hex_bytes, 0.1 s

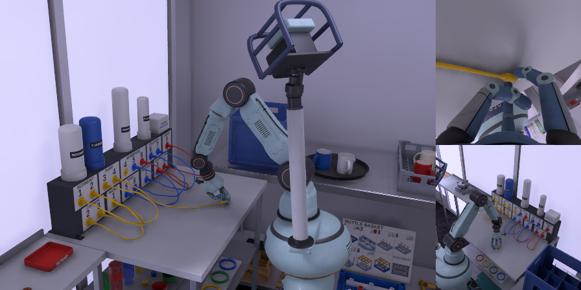R 45 877 1760, 43 88 18, 81 -47 34, 29, tips 0 28 102, 17 9 146, -17 9 147. Base. Camera 889, 1 33 94, 100 -2 0

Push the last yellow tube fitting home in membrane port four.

8057EC7FC800800800CCD800800800800800800800800800800800800
